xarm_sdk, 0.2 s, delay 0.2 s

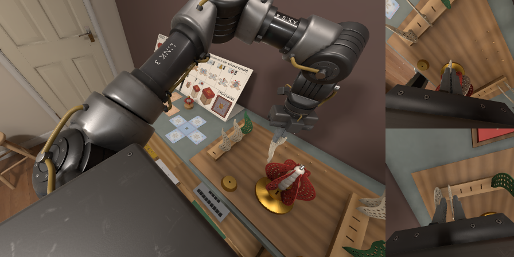R 619 -261 154, 0 0 -100, -100 4 0, 16. L 532 91 211, 0 0 -100, 58 -81 0, 1. Base. Camera 106 58 594, 48 50 -72, 72 -69 0
right.set_servo_cartesian([619.1, -260.6, 153.7, -179.9, 0.0, -92.1])
right.set_gripper_position(124)
left.set_servo_cartesian([532.3, 90.6, 210.7, 180.0, -0.1, 35.8])
left.set_gripper_position(8)
base.move(0.0, 0.0, 0.0)

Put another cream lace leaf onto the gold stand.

right.set_servo_cartesian([619.1, -260.6, 153.4, -179.9, 0.0, -92.1])
left.set_servo_cartesian([500.1, 42.0, 203.7, 180.0, -0.2, 57.3])
left.set_gripper_position(1)
